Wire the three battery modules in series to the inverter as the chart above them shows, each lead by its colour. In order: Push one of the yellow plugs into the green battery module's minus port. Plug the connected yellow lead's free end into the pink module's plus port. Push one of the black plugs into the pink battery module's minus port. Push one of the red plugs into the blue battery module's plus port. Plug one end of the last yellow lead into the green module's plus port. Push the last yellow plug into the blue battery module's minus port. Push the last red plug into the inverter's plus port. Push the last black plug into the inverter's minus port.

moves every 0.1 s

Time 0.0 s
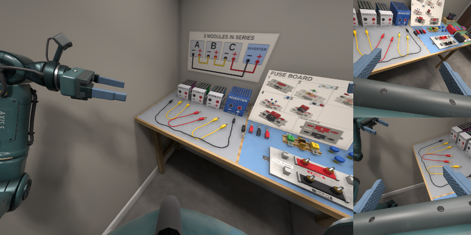C538 R575522294427540556561501579110e628566229 L460539335586539532539489408110e392578279 E497538

hold
R500498500 L500498500
R500492500e500492500 L500492500e500492500
R500484500e500484500 L500484500e500484499
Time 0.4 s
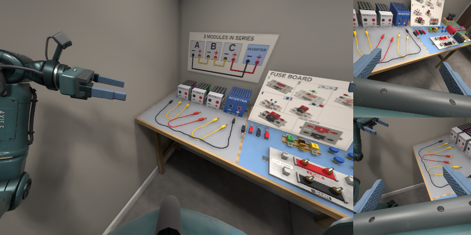C538 R575521294427540556561501579110e628567229 L460538335586539532539489408110e392579280 E497538

R500478500e500478500 L500477500e500478500
R500474500e502474502 L500473500e500475503
R500475500e502476502 L500475500e500476502
R500479500e500479500 L500479500e500479500
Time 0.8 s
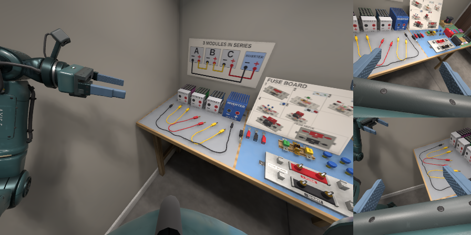C538 R575520294427540556561501579110e628566230 L460537335586539532539489408110e392578280 E497538

R500479500e500479500 L500480500e500479499
R500478500e500479500 L500479500e500479500
R500479500e500479500 L500479500e500479500
R500480500e500480499 L500480500e500480500
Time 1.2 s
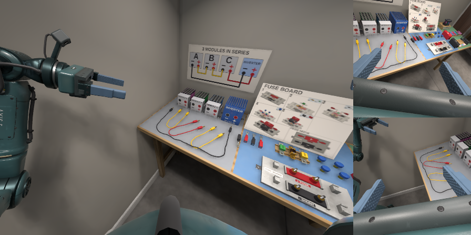C538 R575520294427540556561501579110e628566230 L460537335586539532539489408110e392578280 E497538

R500481500e499481499 L500480500e500480499
R500485500e498484497 L500485500e500483497
R500492500e498491497 L500492500e500490497
hold
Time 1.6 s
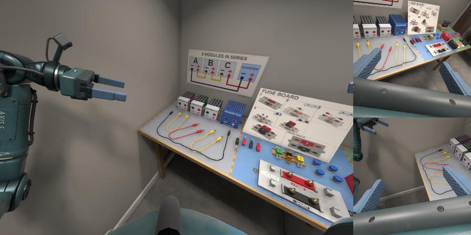C538 R575522294427540556561501579110e628566229 L460539335586539532538489408110e392578279 E497538

hold
hold
hold
hold
B501500496
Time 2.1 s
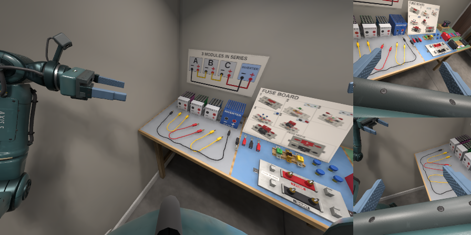C538 R575522294427540556561501579110e628566229 L460539335586539532539489408110e392578279 E497538

B504500487
B508500476
B511500464
B514500453
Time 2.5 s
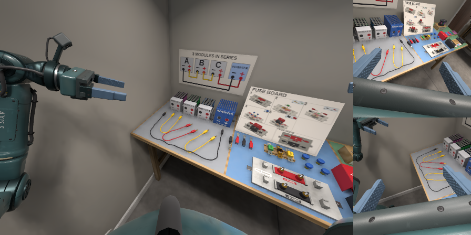C538 R575522294427540556561501579110e628566231 L460539335586539532539489408110e391578277 E497538

B517500443
B520500436
B522500429
B524499424
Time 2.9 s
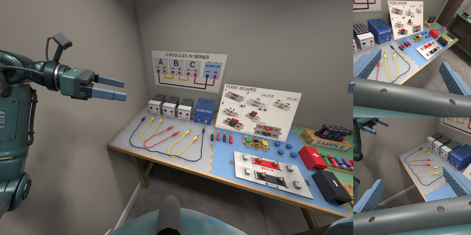C538 R575522294427540556561501579110e628566232 L460539335586539532538489408110e391578275 E497538

B524499421
B524499420
B524500420
B524500422
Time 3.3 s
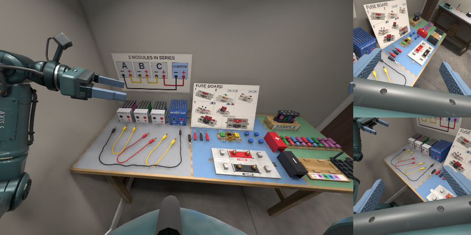C538 R575522294427539556561501579110e628566229 L460539335586539532538489408110e392578280 E497538

B523499426
B521499433
B518500441
B515500448
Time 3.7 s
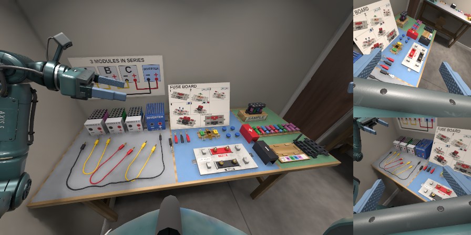C538 R575522294427539556561501579110e628566231 L460539335586539532538489408110e391578276 E497538

B512500458
B509500470
B506500481
hold
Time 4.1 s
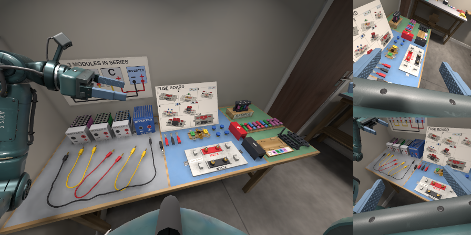C538 R575522294427540556561501579110e628566229 L460539335586539532538489408110e392578279 E497538

hold
hold
hold
hold
E503500
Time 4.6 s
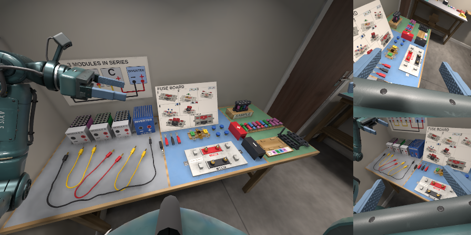C538 R575522294427540556561501579110e628566229 L460538335586539532538489408110e392578279 E497538

E521503
E551507
E585511
E607514
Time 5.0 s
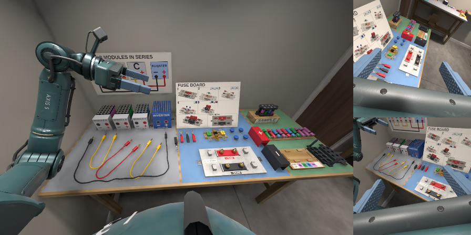C539 R584521280437540567573501568110e626566208 L477538341590539517523489403110e402577296 E507539

E612515
E596513
E564509
hold
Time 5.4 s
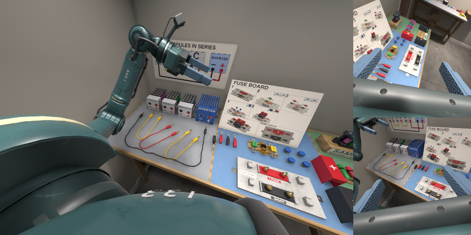C543 R597520240472540587595501530110e605565157 L526537340589539477480489403110e439576332 E532543

hold
hold
hold
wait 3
L500499500
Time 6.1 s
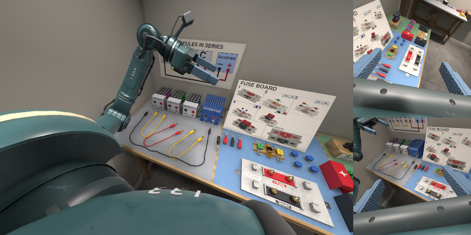C543 R598520237474540588596501528110e603564154 L529537339588539475477489403110e442576334 E534543

L501497499499500498500
L502495497497501496500e498501499
L504492495495501494500e497501499
L504488494493501493500e497501499
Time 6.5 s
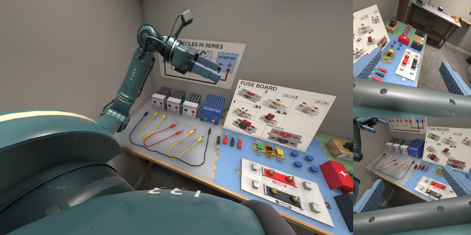C543 R598520237474540588596501528110e603564154 L530534338590532472475486404110e441576333 E534543

L504484493491502491500e497502498
L504480492489502488500e496502497
L504477493487502487500e495503497
L503474494485502486500e494504497
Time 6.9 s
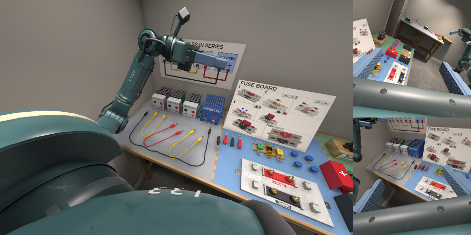C543 R598520237474540588596501528110e603565154 L532527335593515467471476407110e440577332 E534543

L501471497483501484500e494504496
L498468500480501483500e493505495
L496466504477501483500e492504495
L493466510475500482500e492504495
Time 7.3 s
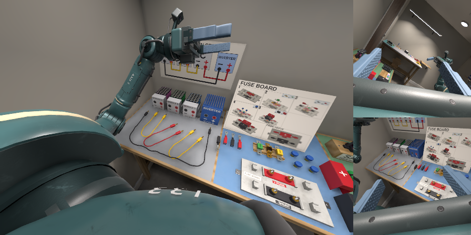C543 R598520237474540588596501528110e603565154 L531512335592478467460456419110e437579331 E534543

L491467517472499482500e492505494
L488470525470498482500e492505494
L486474533467497483500e491505494
L484480542465496484500e491505494
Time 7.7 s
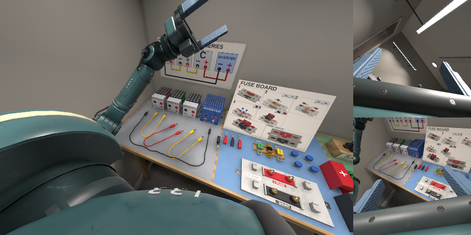C543 R598520237474540588596501528110e603564154 L526499347583445488449435443110e433580328 E534543

L483489548463495485500e491504493
L482500554461494486500e490504493
L482511558460493488500
L483524560459492490500
